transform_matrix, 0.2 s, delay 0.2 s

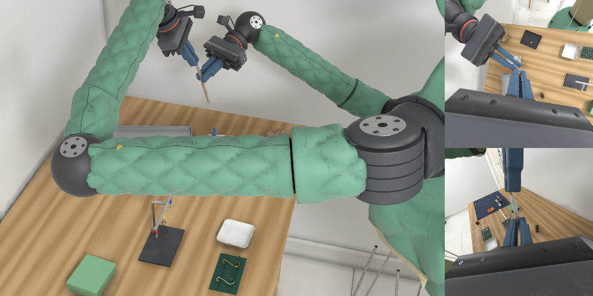R 754 118 1129, -18 93 -32, 98 19 1, 7. L 752 152 1192, -15 -45 -88, -58 76 -30, 3. Camera -389 1003 2053, 60 -50 -63, -63 -78 3
right matrix: -0.073 0.981 -0.179 0.754 0.316 0.193 0.929 0.118 0.946 0.011 -0.324 1.129; gripper: 0.007
left matrix: -0.803 -0.579 -0.145 0.752 -0.466 0.760 -0.453 0.152 0.373 -0.296 -0.879 1.192; gripper: 0.003

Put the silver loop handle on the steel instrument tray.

right matrix: -0.075 0.981 -0.181 0.753 0.319 0.195 0.927 0.118 0.945 0.012 -0.328 1.129; gripper: 0.000
left matrix: -0.968 0.171 -0.185 0.753 0.217 0.939 -0.268 0.147 0.128 -0.299 -0.946 1.193; gripper: 0.004
